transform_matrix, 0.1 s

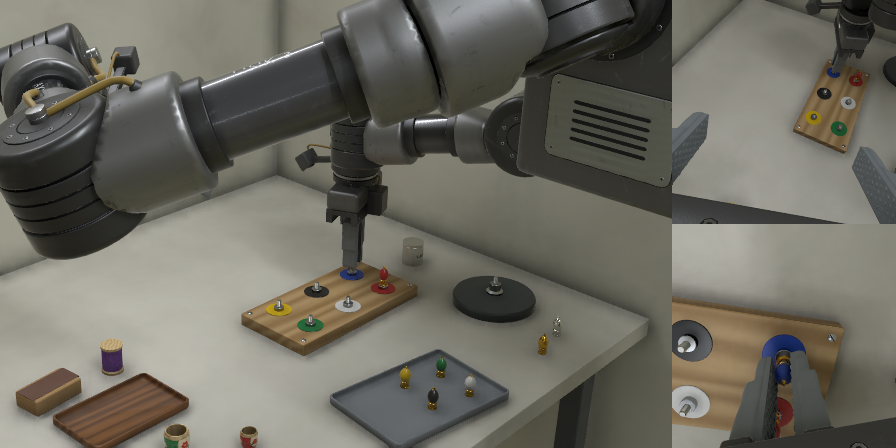R 580 -151 49, -1 0 -100, 36 -93 0, 12. L 589 199 279, 28 -74 -61, -96 -26 -11, 110. Base. Camera -351 988 771, 59 -69 -42, -75 -66 3
right matrix: 0.933 0.359 -0.006 0.580 0.359 -0.933 0.001 -0.151 -0.005 -0.003 -1.000 0.049; gripper: 0.012
left matrix: 0.077 -0.958 0.278 0.589 -0.615 -0.265 -0.743 0.199 0.785 -0.113 -0.609 0.279; gripper: 0.110
base: 0.000 0.000 0.000

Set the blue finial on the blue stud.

right matrix: 0.933 0.359 -0.006 0.580 0.359 -0.933 0.001 -0.150 -0.005 -0.003 -1.000 0.046; gripper: 0.027
left matrix: 0.078 -0.958 0.277 0.590 -0.615 -0.265 -0.743 0.198 0.785 -0.113 -0.610 0.278
